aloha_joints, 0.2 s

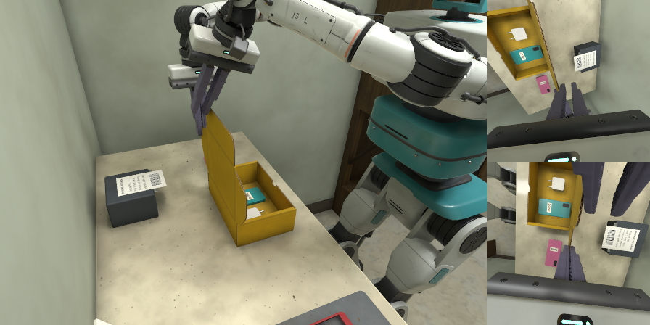R joints 108 19 -114 52 -61 85 -65, 609 -175 174, -1 9 -100, 100 5 0, 2. L joints 100 -2 -74 47 86 -82 -40, 625 -84 276, 29 -33 -90, 95 4 29, 14. Torso joints 333. Base. Camera 745 541 540, -28 -79 -54, -95 32 1
[1.744, -0.042, -1.297, 0.827, 1.500, -1.429, -0.694, 0.11, 1.878, 0.330, -1.991, 0.899, -1.066, 1.477, -1.129, 0.01, 0.333, 0.000, 0.000, 0.000]

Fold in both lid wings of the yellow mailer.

[1.738, -0.016, -1.297, 0.894, 1.495, -1.432, -0.653, 0.11, 1.878, 0.330, -1.991, 0.901, -1.067, 1.475, -1.127, 0.00, 0.333, 0.000, 0.000, 0.000]
